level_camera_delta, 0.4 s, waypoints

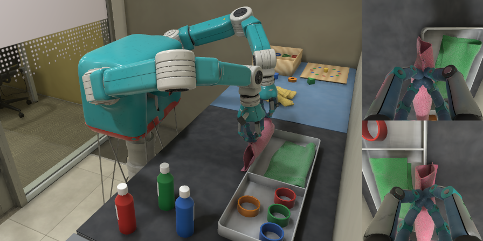R 226 539 868, 14 99 -7, -27 11 96, 1, tips 0 -7 119, 10 0 119, 0 7 118, 1 0 117. L 310 539 1031, 12 99 -7, 95 -10 29, 1, tips 0 11 120, 7 0 118, 0 -4 117, -6 0 117. Base. Camera 1465, -1 47 88, 100 2 0

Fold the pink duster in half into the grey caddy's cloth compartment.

R551551472494500489499t500518486i472500477m500475481r523500477 L551552472493500489499t500480485i475500480m500522481r523500480 B500500500
